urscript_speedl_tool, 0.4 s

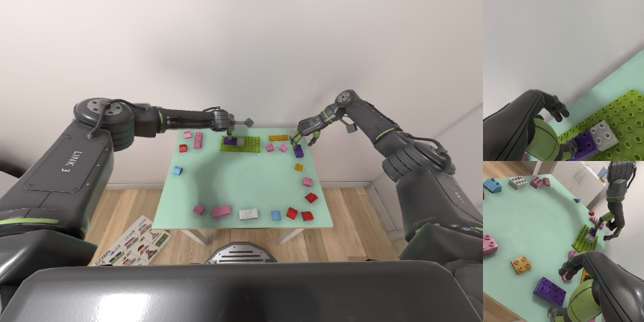R 267 538 464, 0 100 0, -100 0 -7, 54, tips 15 12 124, 24 81 125, 6 81 125, -10 40 66, -22 39 60. L -53 547 543, 1 99 11, -5 12 -99, 41, tips 15 -19 124, 24 -74 125, 6 -75 125, -10 -40 66, -21 -39 59. Base. Head -1 55. Camera 1347, 0 82 57, 100 0 0

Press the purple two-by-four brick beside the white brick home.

speedl(in_tool([0.001, 0.000, -0.001, 0.00, 0.00, 0.00]), a=5) # right
rq_move(113) # right
set_thumb([0.000, 0.000, 0.000]) # right
set_index([0.000, 0.000, 0.000]) # right
set_middle([0.000, 0.000, 0.000]) # right
set_ring([0.000, 0.000, 0.000]) # right
set_little([0.000, 0.000, 0.000]) # right
speedl(in_tool([-0.002, 0.010, 0.023, 0.00, 0.00, 0.00]), a=5) # left
rq_move(147) # left
set_thumb([0.000, 0.000, 0.000]) # left
set_index([0.000, 0.000, 0.000]) # left
set_middle([0.000, 0.000, 0.000]) # left
set_ring([0.000, 0.000, 0.000]) # left
set_little([0.000, 0.000, 0.000]) # left
set_base([0.000, 0.000, 0.000])
set_head([0.00, 0.00])
